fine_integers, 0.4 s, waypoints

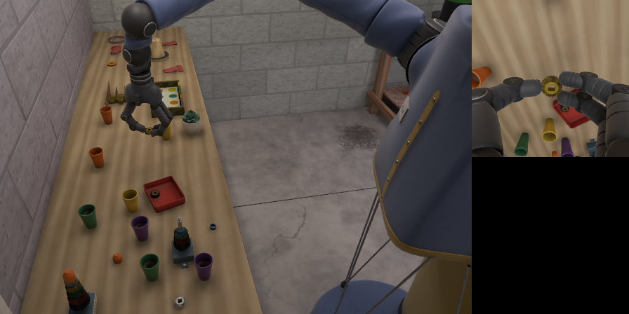R 854 -175 883, 1 0 -100, -100 2 -1, 21, tips 0 -23 158, 15 21 160, -15 21 160. Camera 431 787 1556, 12 -79 -60, -99 -15 1
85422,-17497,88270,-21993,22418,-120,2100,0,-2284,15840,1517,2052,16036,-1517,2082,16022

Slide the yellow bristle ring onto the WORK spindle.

78505,-5100,88951,-16597,26669,-68,660,0,-1940,15649,1517,1741,15882,-1517,1682,15871
